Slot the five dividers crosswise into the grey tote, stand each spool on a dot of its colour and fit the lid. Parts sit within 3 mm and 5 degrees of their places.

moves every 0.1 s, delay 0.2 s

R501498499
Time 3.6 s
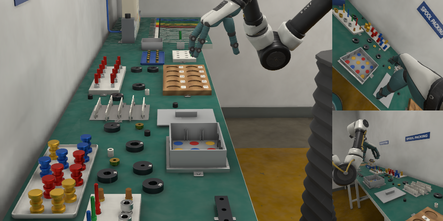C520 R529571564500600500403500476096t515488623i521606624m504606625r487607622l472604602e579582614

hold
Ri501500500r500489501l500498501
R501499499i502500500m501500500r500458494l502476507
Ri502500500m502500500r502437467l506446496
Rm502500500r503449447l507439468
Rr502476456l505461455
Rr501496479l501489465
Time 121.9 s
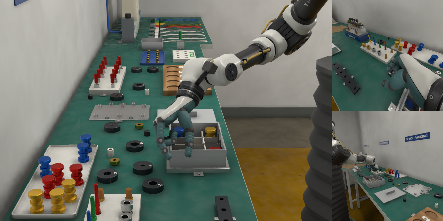C520 R501613494518579442405498468018t515523624i515570625m506543574r490540566l478539559e580560575

hold
R492498501500503500500t500497500i500503500
R482498502501506500500t500496500i500504500
R467498504502511501500
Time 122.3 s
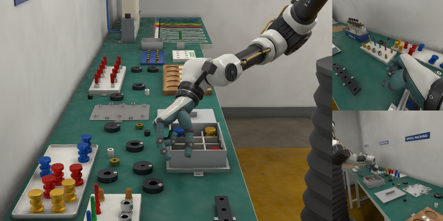C520 R501613494518580442405498468018t515523624i515570625m506543574r490540566l478539559e580560575

R455498507503515501500
R446497509503518501500
R444496509503518500500
R443496509503519500500
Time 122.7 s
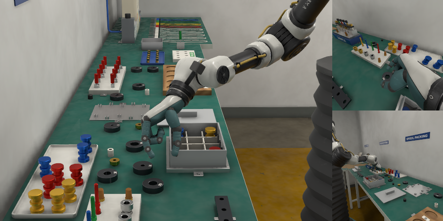C520 R490613496510581442402498480024t515520624i515574625m506543574r490540566l478539559e578565570

R443497509503519500500
R443497509503519501500
R443497509503519501500
R443496509503519500500
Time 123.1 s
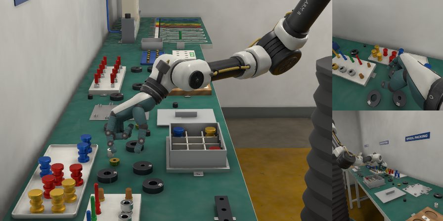C520 R468612500497583444400498503024t515520624i515574625m506543574r490540566l478539559e569571558

R444496508503519500500
R443496508503519500500
R444497509504519500500
R448497508503518499500
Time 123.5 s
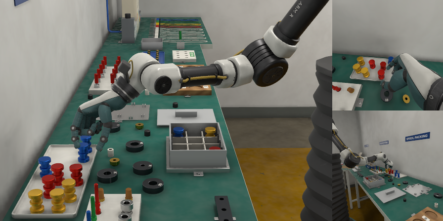C520 R446612504484584448404498526024t515520624i515574625m506543574r490540566l478539559e556574542

R456499507503516499500
R471503504502511500500
R485507502502506500500
R495508501
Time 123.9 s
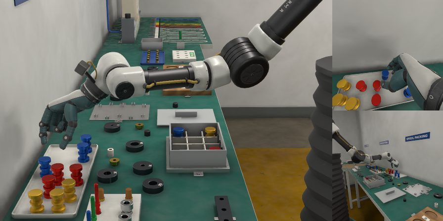C520 R426611507475586456412499547024t515520624i515574625m506543574r490540566l478539559e541568526

R499505501
R501502500500501501500
hold
hold
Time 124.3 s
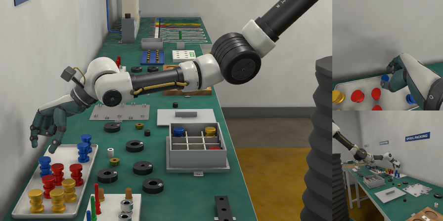C520 R421615508473587459414498552024t515520624i515574625m506543574r490540566l478539559e536565520

hold
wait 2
R503497500
R503497501
hold
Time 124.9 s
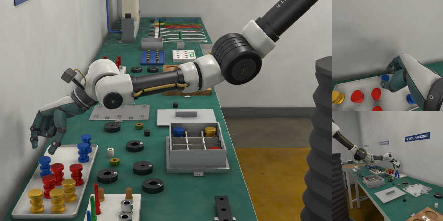C520 R421615508472587459415497552024t515520624i515574625m506543574r490540566l478539559e536565520

hold
hold
R502505500
R502512500
R502519501
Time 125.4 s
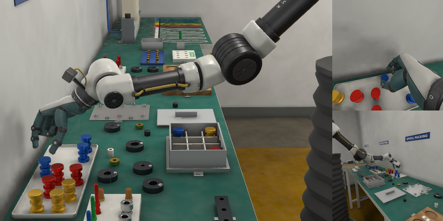C520 R421615508472587459415497552024t515520624i515574625m506543574r490540566l478539559e537565521

R501517501
R502511501
R502503500
hold
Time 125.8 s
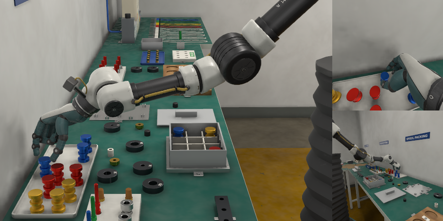C520 R421621509472587459415498552024t515520624i515574625m506543574r490540566l478539559e536564518

hold
R502498500500499500500t500506500i500496500
hold
Rt500506500i500496500
Rt500505500i500496500
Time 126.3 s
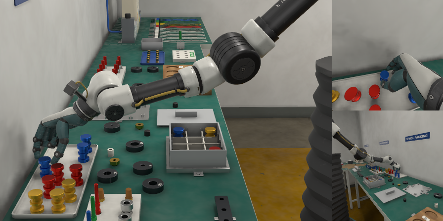C520 R422623509472587458415498552023t515521624i515573625m506543574r490540566l478539559e535564518

Rt500504500i500496500
Rt500504500i500496500
Rt500502500i500499500
Rt500506498i501495499m500500499r500500499l501500499
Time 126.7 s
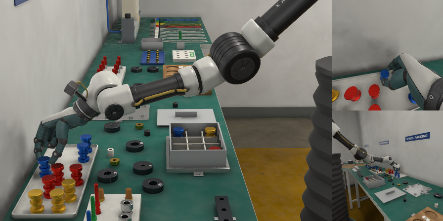C520 R422623509472587458414498552014t515527625i515569625m506543574r490540566l478539559e535564518

Rt500510497i501491498m500500497r500500497l501500497
Ri501490497
R501496499t501510497i501489497m500500497r500500497l501500497
R501488499m500500497r500500497l501500497
R502477499m500500497r500500497
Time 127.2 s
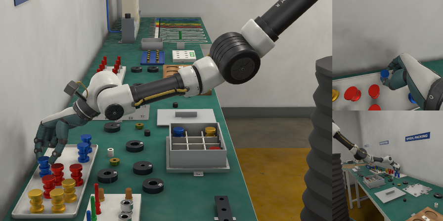C520 R422623509472587458414498552012t515529624i515568625m507543571r490540564l479539557e535564518

R505465501t502511498m500500497r500500497l500500498
R511458502500501500500i502489498m500500497r500500497l500500498
R525463504499502501500m500500497l500501498
R541473506499503501500t501511497m500500497r500501498
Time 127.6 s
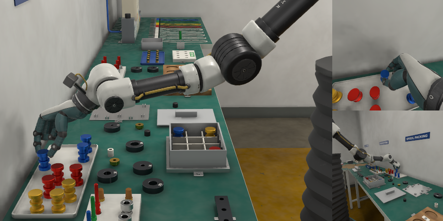C520 R422616509472587458414497552012t515529624i515568625m507543568r491540560l479539554e537565521

R554486507499504501500
R560490508498504501500
R563495508498505501500i501489497m500501499r499501499l500501499
R565495509498505501500
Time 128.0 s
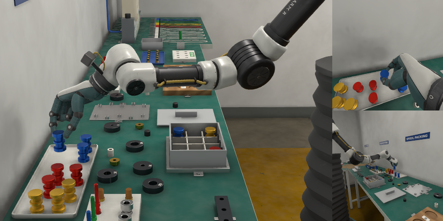C520 R434606511470586459417497555012t516529624i516568625m507544564r491540558l479540552e549572534

R564496509498505501500
R564496509498504501500m500501499r500501499l500501499
R564497509498504501500
R564496508498504501500
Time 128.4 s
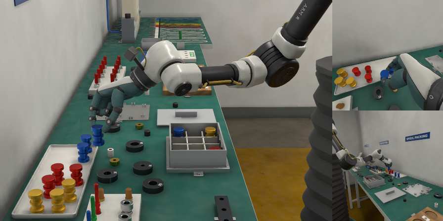C520 R458604515465584459421497561013t515529624i515567625m507544563r490541557l479541551e568575550

R564497509498505501500r500502499
R563497508498505501500
R560498508498505501500
R556498507499504501500
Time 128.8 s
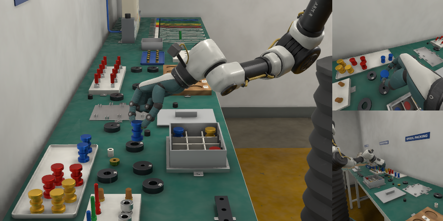C520 R481603518462583459424497565013t515529624i515567625m507545563r490542556l478542551e586570565

R543502505499503500500
R527507502
R512510500500501500500
R504509499
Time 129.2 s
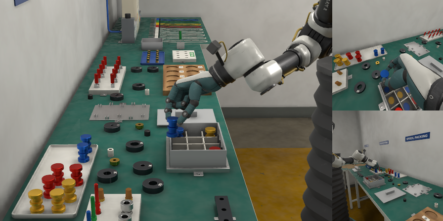C520 R502602521458582460428497570013t515529624i515567625m507545562r490543555l478542551e603563573

R500505499500500500500
hold
hold
hold
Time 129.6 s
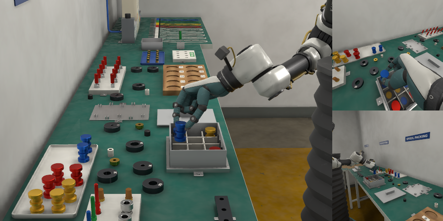C520 R505605522458581460429497570013t515529624i515567625m507545562r490543555l478542551e608564571

hold
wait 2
R499499497
R498500496
hold
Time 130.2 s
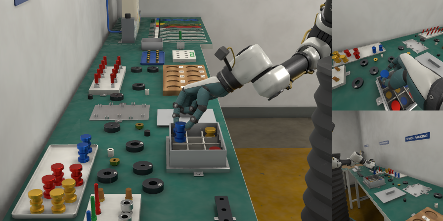C520 R505606522458581460429498570013t515529624i515567625m507545563r490543555l478542551e608564571

hold
hold
R500506500500498500500
R501513500501496500500
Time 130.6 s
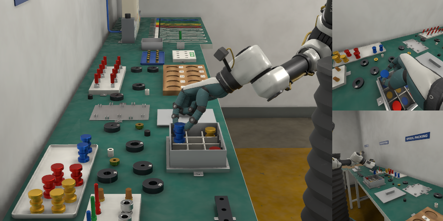C520 R505606521458581460429498570013t515529624i515567625m507545562r490543555l478542551e608565570

R501523501501496500500
R500529499
R500531499500499500500
R500528498
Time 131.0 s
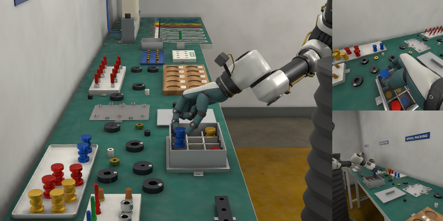C520 R505610522459582459426497567013t515529624i515567625m507545562r490543555l478542551e609565570

R500520499
R500512499
R500505499
hold
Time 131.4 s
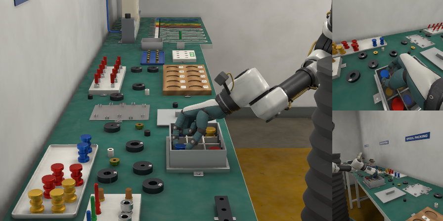C520 R505621522460582459426497567013t515529624i515567625m507545563r490543555l478542551e612569563

hold
Rt500508498i501492498
Rt500503499i500497499
Rt500499500i500501500
Rt500497500i500503500
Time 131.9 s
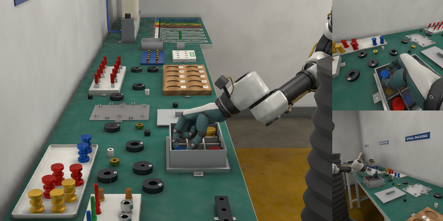C520 R505623522460582459426497567013t516529624i515567625m507545562r490543555l478542551e612569563

Rt500498500i500502500
hold
Rt500498500i500499500m500500501
R500498499
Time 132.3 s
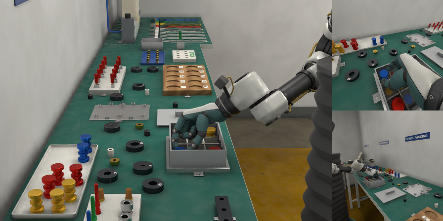C520 R505623522460582459426497567017t515526624i515570625m507545562r490543555l478542551e612569563

R500496500m500499503r500498502l500499502
R500489499m500499505r500498504l500499504
R497483497500499500500m500499505r500499504l500499503
R487476492501497500500m500500506r500499502l501497503
R474474486501493499500m500500502r500499505l501498503
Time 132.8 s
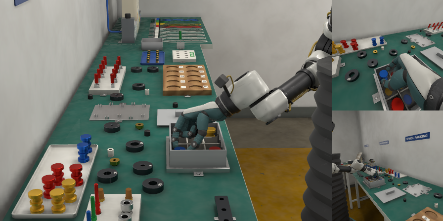C520 R505622522460582459426497567017t515524624i515569625m507544566r490542557l478541552e612569564

R459480479502490499500m500500502l501499503
R450489475503487498500m500500502r500500504
R445496473503486498500i500501500l500500502
R445496473503486498500m499500502r500500502l500500502
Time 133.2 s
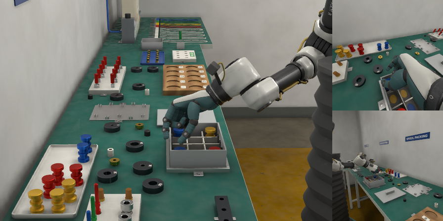C520 R497613518464582456421497561017t515524624i515569625m507544570r490540563l479539556e603569566

R444496472503486499500m499500502
R445496473503486499500l500500501
R445497473503485499500m500500502
R446496473504485499500i500499500
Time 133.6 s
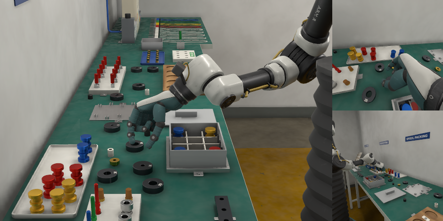C520 R477613508474585454411497546018t515524624i515570625m506544573r490540565l479539559e584576555

R446496473504486499500
R446496472504486499500
R446497473503486499500
R447497473503486500500
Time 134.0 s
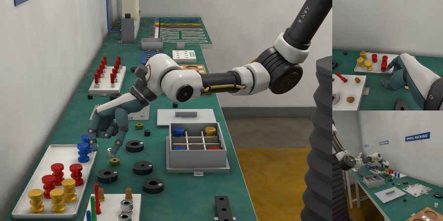C520 R456612498484587453404497528018t515524624i515570625m506544574r490540566l479539559e564578540

R451497476503487500500
R458499479503489501500
R472503486503492501500
R485508492
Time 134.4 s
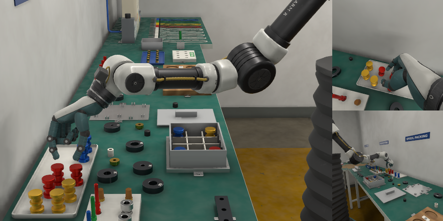C520 R436612488494589454400498509018t515524624i515570625m506544574r490540566l479539559e544570523

R496508497
R500506499
hold
R501500500500500500500
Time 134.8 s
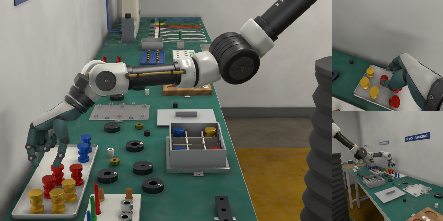C520 R428614484497590456400497502018t515524624i515570625m506544574r490540566l479539559e534563515

hold
hold
hold
hold
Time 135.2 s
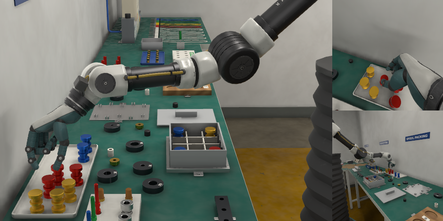C520 R428615484497590456400497502018t515524624i515570625m506544574r490540566l479539559e534562514

hold
R503497501
R504497501
R504497501
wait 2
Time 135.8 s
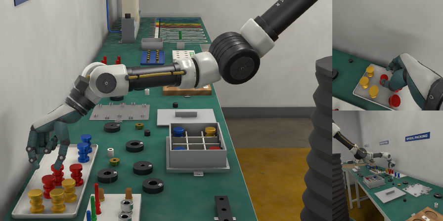C520 R429615485497590456400497502018t515524624i515570625m506544574r490540566l479539559e534563515

hold
R501506500t500495500i500504500
R501513499
R502519499
R502517499t500499500
